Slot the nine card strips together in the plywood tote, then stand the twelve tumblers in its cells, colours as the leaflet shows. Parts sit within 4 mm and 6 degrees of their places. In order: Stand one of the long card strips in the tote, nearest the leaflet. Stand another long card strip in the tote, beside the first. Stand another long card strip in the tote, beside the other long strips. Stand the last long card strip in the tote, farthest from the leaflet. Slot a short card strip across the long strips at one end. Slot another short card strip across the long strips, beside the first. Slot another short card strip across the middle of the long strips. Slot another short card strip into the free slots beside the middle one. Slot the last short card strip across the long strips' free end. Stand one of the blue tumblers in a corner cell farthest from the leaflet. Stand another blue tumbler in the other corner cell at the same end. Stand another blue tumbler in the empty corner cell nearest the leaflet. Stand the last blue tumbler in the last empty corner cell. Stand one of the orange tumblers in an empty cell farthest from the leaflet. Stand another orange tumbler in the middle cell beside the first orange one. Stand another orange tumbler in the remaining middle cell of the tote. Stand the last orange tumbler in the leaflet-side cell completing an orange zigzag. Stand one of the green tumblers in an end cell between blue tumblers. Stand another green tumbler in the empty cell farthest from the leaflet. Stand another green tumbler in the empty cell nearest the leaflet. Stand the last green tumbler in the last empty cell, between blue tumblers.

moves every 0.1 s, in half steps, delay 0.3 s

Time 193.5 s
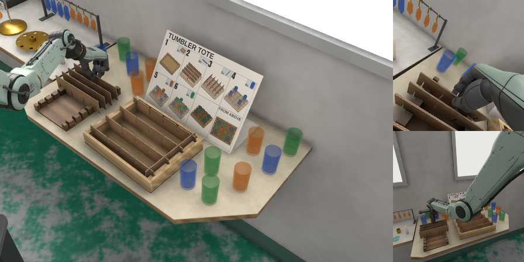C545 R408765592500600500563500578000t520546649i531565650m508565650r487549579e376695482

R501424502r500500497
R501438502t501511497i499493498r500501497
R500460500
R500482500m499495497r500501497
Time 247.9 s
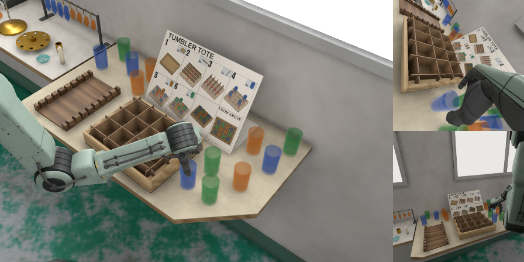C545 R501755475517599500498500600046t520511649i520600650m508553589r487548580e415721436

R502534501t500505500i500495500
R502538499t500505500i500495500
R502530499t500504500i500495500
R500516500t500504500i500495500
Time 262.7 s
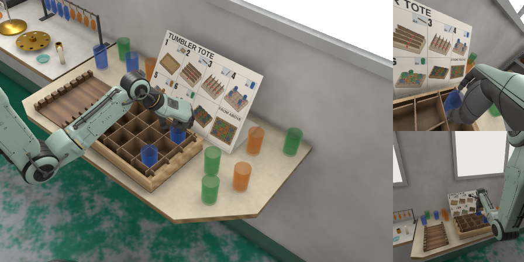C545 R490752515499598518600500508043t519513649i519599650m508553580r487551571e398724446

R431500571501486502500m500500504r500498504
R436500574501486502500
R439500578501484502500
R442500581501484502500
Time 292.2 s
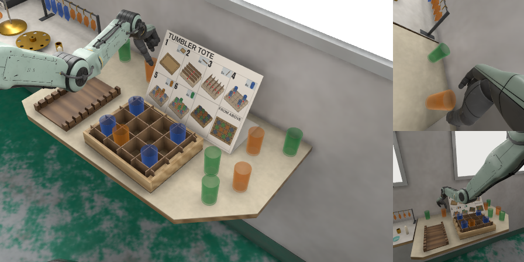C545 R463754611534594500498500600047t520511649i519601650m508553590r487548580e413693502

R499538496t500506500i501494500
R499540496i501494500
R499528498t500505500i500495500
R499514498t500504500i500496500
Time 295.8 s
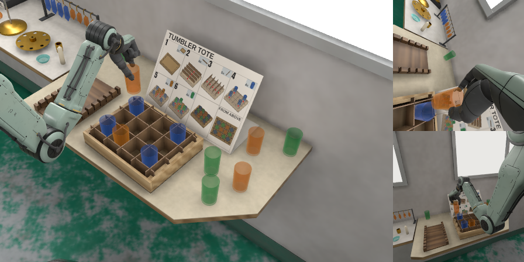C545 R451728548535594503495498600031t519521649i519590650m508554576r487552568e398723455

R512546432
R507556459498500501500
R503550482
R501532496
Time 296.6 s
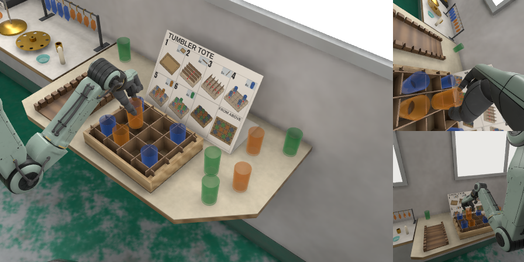C545 R455741523534594502494500600031t519521649i519590650m508554576r487552568e388726439

hold
R500522500
R499544498
R499552498
R499554498
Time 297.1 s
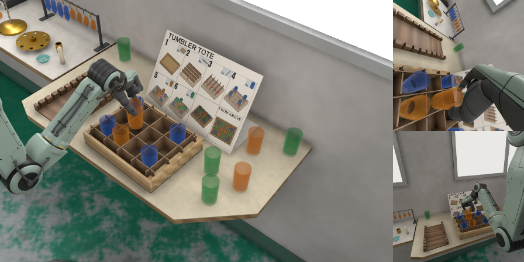C545 R455741523534594502494500600031t519521649i519590650m508554576r487552568e388726439

R498550501
R498542501
R499530498
R499518498
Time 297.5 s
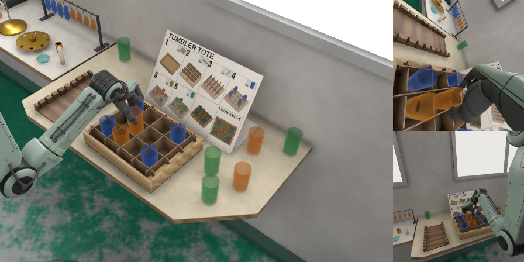C545 R455754523534594502494500600031t519521649i519590650m508554576r487552568e384727435

R500506500
hold
hold
R500504500t501506499i501494499
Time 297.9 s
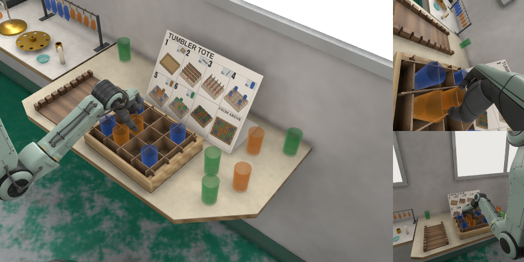C545 R455759523534594502494500600031t519521649i519590650m508554576r487552568e383727433

R500506500t501500500i501500500
R500504500t500499500i500501500
R500502500i500501500
Rt500499500i500501500
R502492499i500501500
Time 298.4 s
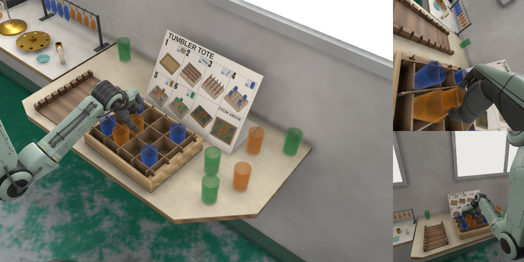C545 R455760523534594502494500600033t519520649i519591650m508554576r487552568e383727433

R507470496t500495500i500505500m500500501r500500501
R518450491501502502500t500493500i500507500m500499506r500498505
R547452476500504506500t501493500i500508500m500500507r500499506
R574468460500506508500i500505500m500500507r500499506
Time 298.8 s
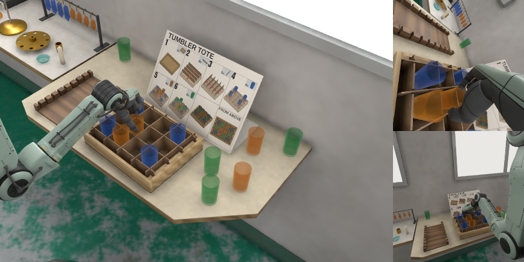C545 R455757523534594502494500600036t519518649i519594650m508554576r487552568e384727434

R589482454501508510500m500500507r500499506
R593492453499510511500r500498505
R593498453499510511500m500500503r500498504
R590498452500510508500m500500502
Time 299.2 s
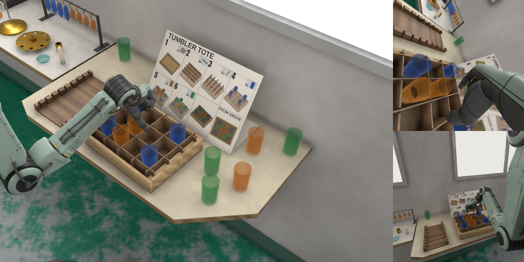C545 R469749515529596502498498600046t520511649i519601650m508553586r487550576e392726439

R590498452500510508500
R588500452498508509500
R591500454498508509500
R591500454500510508500
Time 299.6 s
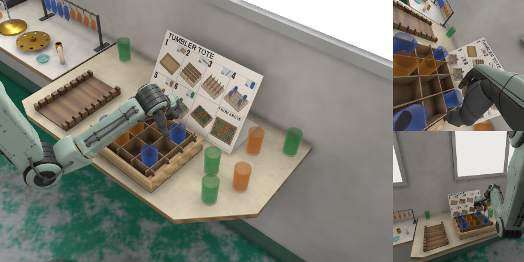C545 R489749504521598501505498600047t520511649i519601650m508553590r487548580e407723442

R590498452500510508500
R588498452500510508500
R588498452500508508500
R588500452500508508500
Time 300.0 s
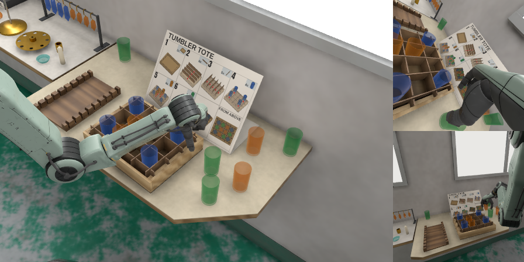C545 R510749493514599500512498599047t520511649i519601650m508553590r487548580e423717443

R589500454500510508500
R585502455500510508500
R576506460500508506500
R567512465499506504500
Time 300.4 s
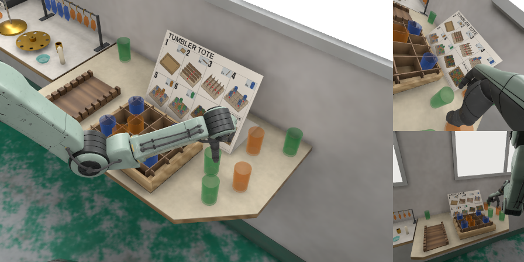C545 R529749483505600500519499598047t520511649i519601650m508553590r487548580e441707440

R549520474499506502500
R527526486500504500500
R511520495
R502508499
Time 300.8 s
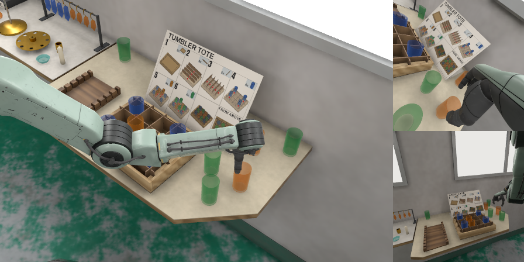C545 R544752474500600500524500597047t520511649i519601650m508553590r487548580e456695438

hold
R498500501500500500500
hold
hold
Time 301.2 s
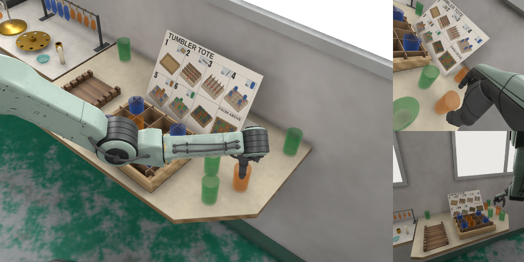C545 R545755474500600500524500597047t520511649i519601650m508553590r487548580e457694437

R499520502t500503500i500498500
R497538503t500505500i500495500
R496538501t500505500
R498526501t499505500i500495500
R498514501t499504500i500495500
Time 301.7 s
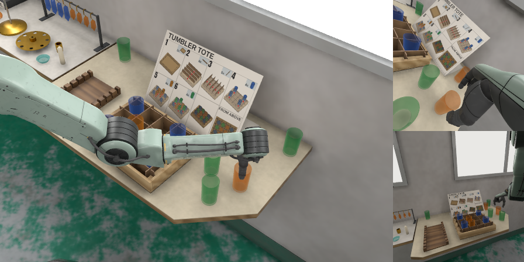C545 R545758474500600500524500597045t520513649i519600650m508553590r487548580e457694437

Rt500504500i500495500
R500500500t500504500i500495500
Rt500504500i500495500
Rt500499500i500499500
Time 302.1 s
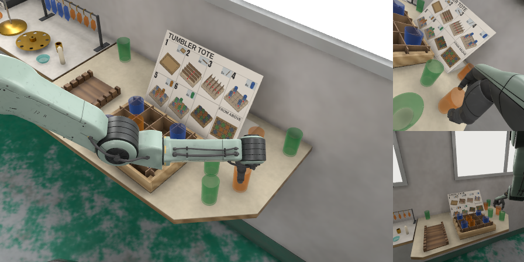C545 R544763474500600500524500597035t519518649i519593650m508553590r487548580e457694437

Rt501504499i501495499m500500499r500500499
Rt501509499i501490499m500499496r500500497
Rt501513498i502488498r500500496
Rm500500496r500500496
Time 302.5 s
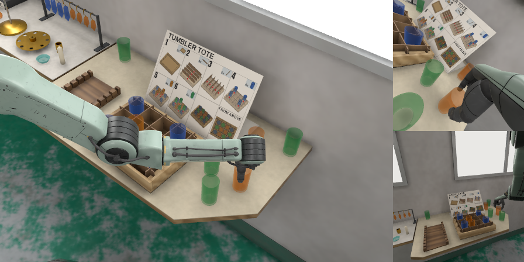C545 R544763474500600500524500597033t519520649i519591650m508553590r487548580e457693437

Rt501514498i502487498m500500496r500500497
Ri501487498m500500496r500500497
R500494500m500500496r500500497
R500464500m500500496r500501497
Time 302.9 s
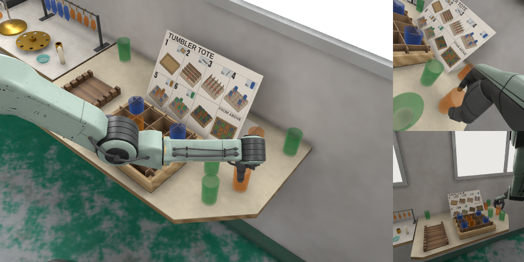C545 R544763474500600500524500597030t520521648i520589650m508552585r487548575e457693437

R500432500m500500496r500501497
R498408501
R494400502m500501498r500501497
R476406505501496502500
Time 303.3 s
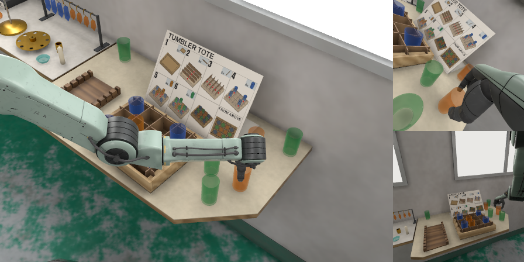C545 R544760474500600500524500597030t520521648i519589650m508552580r487549572e457694437

R455420509499494502500
R429450514499492502500m500501499r499502499
R405480518501490502500
R395496525501490502500
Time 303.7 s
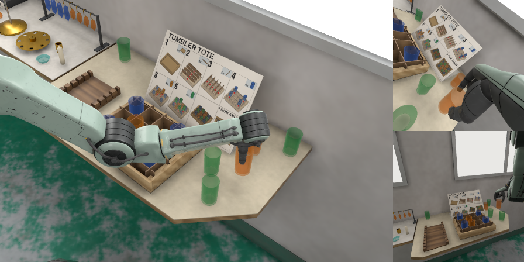C545 R541737475501600500523499597031t520521648i519589650m508553577r487550568e454697438

R394500530501488502500
R398502535499488504500
R399502541499488504500
R402502544501488502500
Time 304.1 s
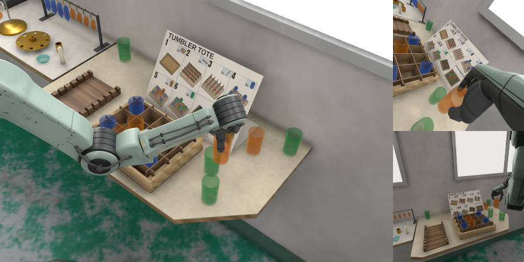C545 R523732479501600500517500599031t520521648i519589650m508554576r486552567e443706439

R404502550501488502500
R406500556501488502500
R409500561501488502500
R415502566501488504500
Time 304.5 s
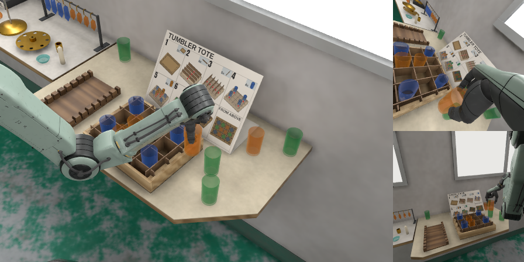C545 R499732489501600500507500600031t520521648i519589650m508554576r486552567e425716442

R419504566501488504500
R428516562501490502500
R440530554501492502500
R462538534
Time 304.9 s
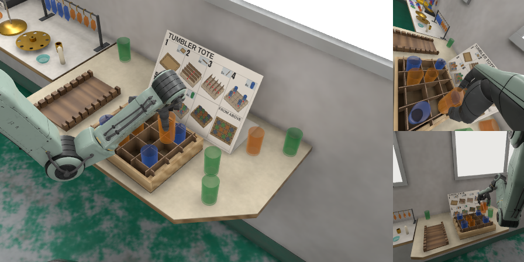C545 R479733502501600500499500600031t520521648i519589650m508554576r486552567e415720446

R485538513
R498524501502498499500
R500508500
Rt500513498
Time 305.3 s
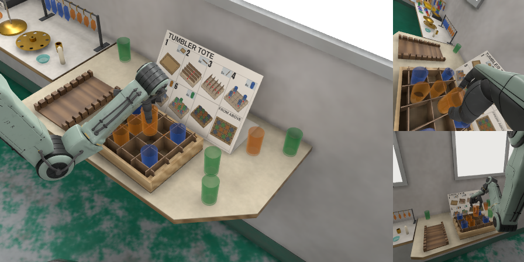C545 R468739512500600499494501600031t520521648i519589650m508554576r486552567e408722446

hold
hold
hold
R502522499
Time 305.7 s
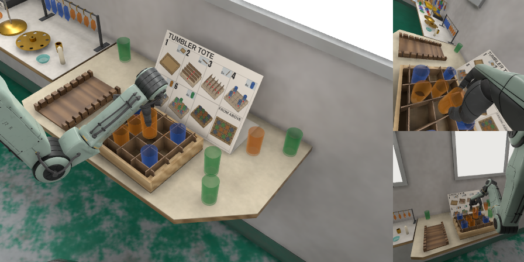C545 R468742512500600500493500600031t520521648i519589650m508554576r486552567e407722446

R502544499
R499554498
R499554498
R499550498
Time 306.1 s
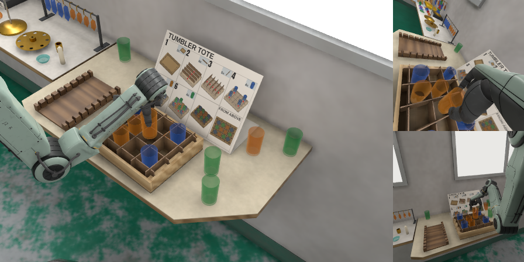C545 R468745512500600500493500600031t519521648i519589650m508554576r486552567e406723445

R500542500
R500528500
R500518500
R500508500
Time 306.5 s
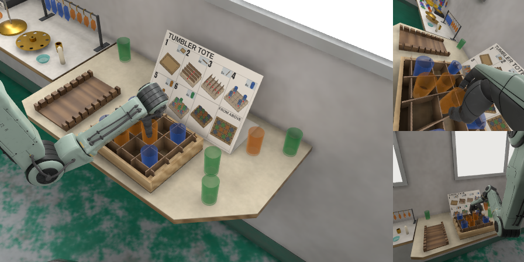C545 R468757512500600500493500600031t519521648i519589650m508554576r486552567e402724443

hold
hold
R500502500t500507499i501493499
Rt500499500i500499500
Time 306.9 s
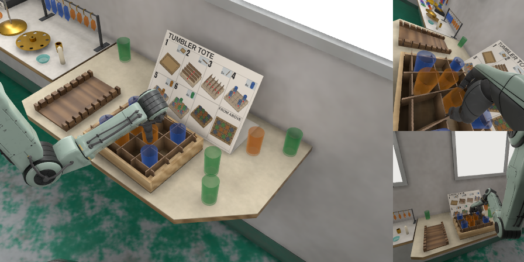C545 R468760512500600500493500600031t519521648i519589650m508554576r486552567e402724443

Ri500501500
hold
R499500498t500499500i500501500
R500492500i500501500
R504468499500502500500t500495500i500505500m500500501r500500501
R513446496500506500500t500492500i500508500m500499506r500498505
